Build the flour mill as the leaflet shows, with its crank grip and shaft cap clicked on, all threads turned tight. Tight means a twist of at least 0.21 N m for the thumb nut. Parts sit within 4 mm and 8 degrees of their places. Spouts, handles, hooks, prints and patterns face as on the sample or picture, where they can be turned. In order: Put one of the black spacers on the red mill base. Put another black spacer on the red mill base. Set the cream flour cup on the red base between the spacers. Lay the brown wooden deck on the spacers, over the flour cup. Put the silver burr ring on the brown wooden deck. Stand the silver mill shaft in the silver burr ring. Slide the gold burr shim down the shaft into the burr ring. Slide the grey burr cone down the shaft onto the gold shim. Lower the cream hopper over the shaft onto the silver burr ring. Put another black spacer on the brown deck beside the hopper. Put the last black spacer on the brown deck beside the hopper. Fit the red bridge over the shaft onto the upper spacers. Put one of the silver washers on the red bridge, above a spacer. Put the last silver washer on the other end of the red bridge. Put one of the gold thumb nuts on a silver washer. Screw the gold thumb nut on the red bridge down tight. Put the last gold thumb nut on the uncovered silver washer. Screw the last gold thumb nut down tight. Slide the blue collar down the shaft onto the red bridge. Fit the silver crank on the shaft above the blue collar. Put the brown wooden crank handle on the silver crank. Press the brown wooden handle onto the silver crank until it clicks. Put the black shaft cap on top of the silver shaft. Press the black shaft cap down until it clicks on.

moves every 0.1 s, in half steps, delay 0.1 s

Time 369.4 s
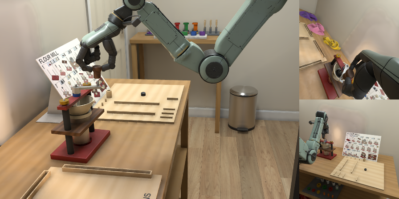C521 R454580522493600499404493474014t523533629i524578631m508554575r486551568e551582534

R500504502498500502500
R500508502
R500510504500500502500
R502510504500500502500
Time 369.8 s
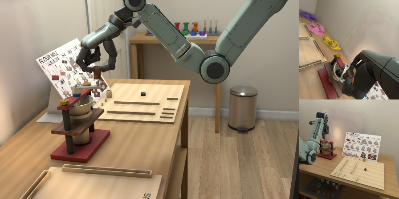C521 R454581523492600498404492474014t523533629i524578631m508554575r486551568e552582534

R502508502
R500506500
R498508500
R498510500
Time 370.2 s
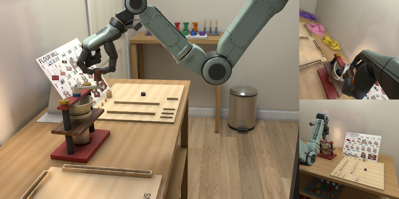C521 R454583523491600498404491474014t523533629i524578631m508554575r486551568e553583534

R500510500
R500506500
R500502500
hold
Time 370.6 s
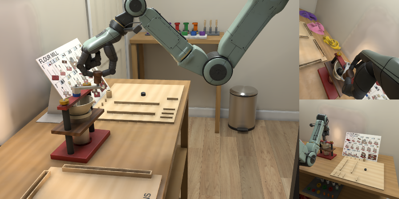C521 R454585523491600498404491474014t523533629i524578631m508554575r486551568e554584534

hold
R500504500
R500510500
R500512500
R498510500
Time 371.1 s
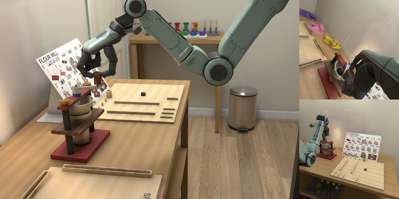C521 R454586523491600498404491474014t523533629i524578631m508554575r486551568e555584534

R500506500
hold
hold
hold
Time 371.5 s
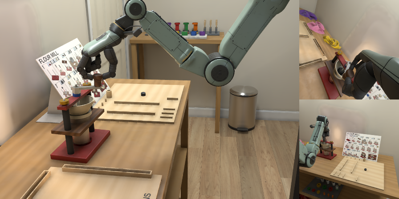C521 R454587523491600498404491474014t523533629i524578631m508554575r486551568e556585534

R500502500t500504499i500495498
Rt500500501i500499500
Rt500499500i500501500
hold
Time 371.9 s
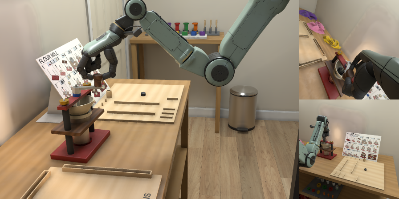C521 R454588523491600498404491474014t522533629i523578631m508554575r486551568e556585534

Rt500499499i500501499
Rt500498500i500501500
Rt500494501i500505500m500500501r500500501
Rt500491500i499509499m500499506r500498505
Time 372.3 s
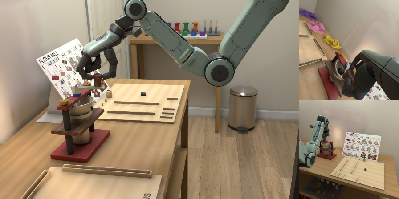C521 R454588523491600498404491474017t522531629i523580631m508554575r486551568e556585534

Rt500495500i499506500m500498509r501499506
R500498500t500500499m500498509r501499507
R500488500m500500507r500499506
R500474500i500499500m500501505r500499505
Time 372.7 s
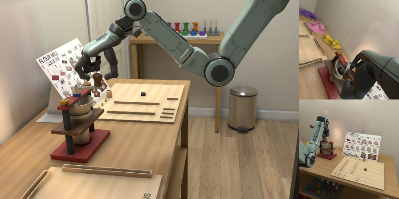C521 R454588523491600498404491474026t522524629i522588631m508552584r487550574e556585534

R500468500r500499503
R500470500
R500484500r500500501
hold
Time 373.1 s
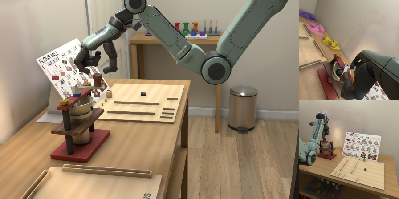C521 R454582523491600498404491474025t522526628i522587631m508553589r487548579e553583534

hold
R500498500
hold
hold
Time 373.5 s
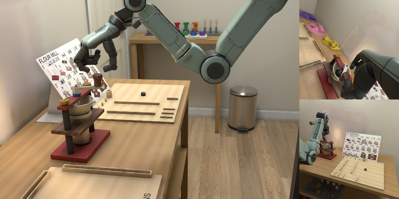C521 R454581523491600498404491474025t522526628i522587631m508553589r486549580e552583534

hold
Rt500503500i500496499
R500502500500500498500t500505500i501495499
Ri501495500
R500500502500500498500t500503500i501496500
R502500502502500496500t500502500i500496500
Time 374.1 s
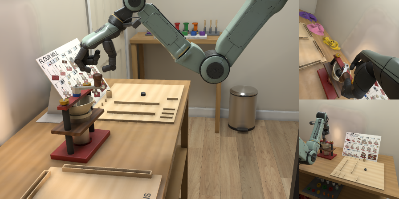C521 R454581523492600498404492474019t522530628i523582630m508553589r486549580e552582534

R502502502502500494500t500502500i500495500
R500502500502500494500t500503500i500496500
R500500500502500494500t500503500i501495500
R500500500502500494500t500503500i501495500
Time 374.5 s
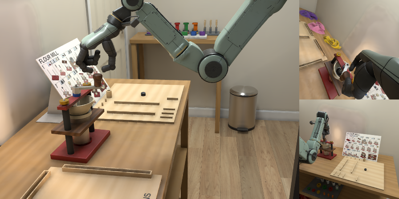C521 R454582524496600499404496474013t523533628i523577630m508553589r486549580e550581534

Rt499504500i500495500
R500500502500500498500i500495500
R502500502500500498500t500503500i501495500
Rt500503500i500495500
